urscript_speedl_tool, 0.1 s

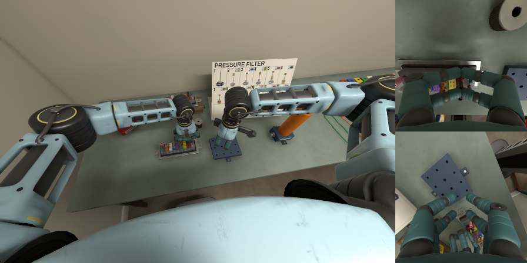R 108 487 254, 0 100 -1, -41 0 -91, 17, tips 19 -17 131, 19 16 131, -19 17 131, -19 -17 131. L -51 568 313, 0 100 -1, 98 0 17, 0, tips 19 6 109, 19 -7 109, -19 -6 105, -19 6 105. Base. Head -11 58. Camera 624, 0 85 52, 100 0 0

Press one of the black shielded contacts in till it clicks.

speedl(in_tool([0.000, 0.000, 0.000, 0.00, 0.00, 0.00]), a=5) # right
rq_move(217) # right
set_thumb([0.000, 0.000, 0.000]) # right
set_index([0.000, 0.000, 0.000]) # right
set_middle([0.000, 0.000, 0.000]) # right
set_ring([0.000, 0.000, 0.000]) # right
speedl(in_tool([-0.006, -0.001, 0.010, 0.00, 0.00, 0.00]), a=5) # left
rq_move(254) # left
set_thumb([0.000, 0.000, 0.000]) # left
set_index([0.000, 0.000, 0.000]) # left
set_middle([0.000, -0.010, 0.000]) # left
set_ring([0.000, 0.000, 0.000]) # left
set_base([0.000, 0.000, 0.00])
set_head([0.00, 0.00])
